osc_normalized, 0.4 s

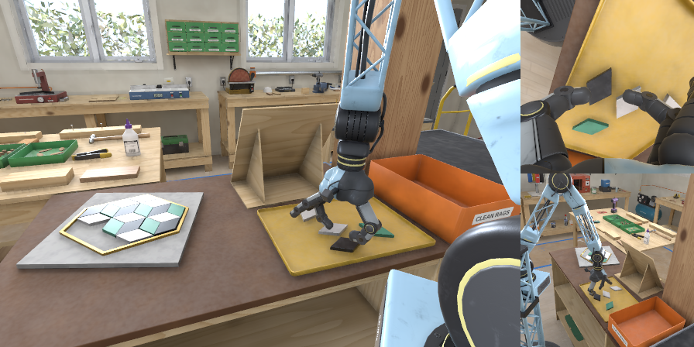R 279 -398 924, 0 0 -100, 94 -33 0, 46, tips 0 -36 157, 30 124 157, 0 34 160, -30 122 159. Base. Camera 197 210 1329, 41 -82 -39, -89 -45 1

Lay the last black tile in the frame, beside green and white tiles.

[-0.096, -0.028, -0.014, -0.004, -0.005, 0.008, 0.38, 0.000, 0.000, 0.000, 0.000, 0.000, 0.000, 0.000, 0.000, 0.000, 0.000, 0.000, 0.000, 0.000, 0.000, 0.000]
